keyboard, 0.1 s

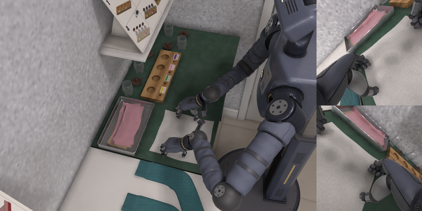R 76 1358 977, -1 100 0, -96 -1 28, 64, tips 14 7 124, 21 86 125, 4 85 125, -12 86 121, -27 88 109. L 13 1354 782, -1 100 0, 92 1 -39, 64, tips 15 -7 124, 21 -86 125, 4 -86 125, -13 -86 122, -26 -84 111. Base. Camera 1372, -4 79 61, 100 5 0

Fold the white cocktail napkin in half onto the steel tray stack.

L> f1 x1
